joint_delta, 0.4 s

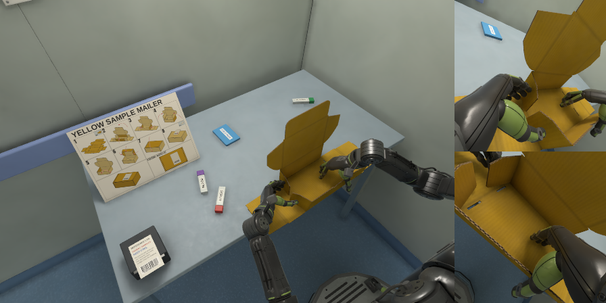R joints 39 14 -41 108 26 -105 36, 451 -50 810, -21 -3 -98, 95 22 -21, 96, tips 16 -8 123, 21 104 125, 4 107 125, -13 107 121, -28 104 102. L joints 17 35 -11 96 89 -58 25, 493 148 842, -14 -91 -40, -99 12 8, 74, tips 15 -3 124, 21 -94 125, 4 -91 125, -12 -91 122, -28 -93 108. Torso joints 340. Base. Camera 122 568 1687, 59 -30 -75, -50 -87 -5

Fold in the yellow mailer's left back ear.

R493498498478504506499500t500500500i500501500m501507499r500500500l500500500 L495480475532449534542498i500505500m500500500r500499500l500499500 B500500500
